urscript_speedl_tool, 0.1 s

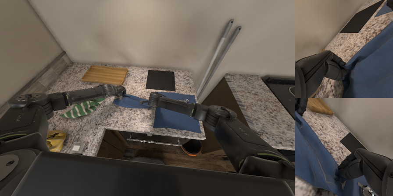R 35 608 407, 1 100 6, 7 -6 100, 2, tips 13 32 104, 18 46 105, 3 46 105, -10 45 102, -23 47 92. L -186 614 467, 3 100 8, -36 8 -93, 0, tips 15 -39 102, 19 -49 106, 4 -42 104, -10 -40 102, -23 -41 92. Base. Head 6 54. Camera 1541, 0 81 58, 100 0 0

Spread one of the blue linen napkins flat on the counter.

speedl(in_tool([-0.001, -0.003, -0.047, 0.10, 0.01, 0.00]), a=5) # right
rq_move(223) # right
set_thumb([0.001, 0.023, 0.015]) # right
set_index([0.000, 0.000, 0.000]) # right
set_middle([0.000, 0.000, 0.000]) # right
set_ring([0.000, 0.000, 0.000]) # right
set_little([0.000, 0.018, 0.000]) # right
speedl(in_tool([0.000, 0.000, 0.000, 0.00, 0.00, 0.00]), a=5) # left
rq_move(255) # left
set_thumb([0.000, 0.000, 0.000]) # left
set_index([0.000, 0.000, 0.000]) # left
set_middle([0.000, 0.000, 0.000]) # left
set_ring([0.000, 0.000, 0.000]) # left
set_little([0.000, 0.000, 0.000]) # left
set_base([0.000, 0.000, 0.00])
set_head([0.00, 0.00])
